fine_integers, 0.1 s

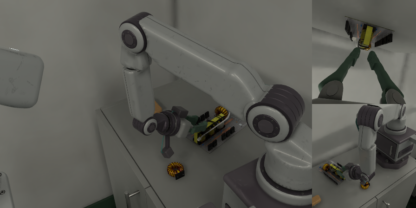R 354 -32 75, 18 -84 -52, 98 21 0, 21. Camera -257 387 721, 72 -34 -61, -47 -88 -6
35433,-3236,7530,13959,17296,-7908,2142

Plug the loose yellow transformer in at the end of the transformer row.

35510,-4243,7617,13951,17282,-7921,2142
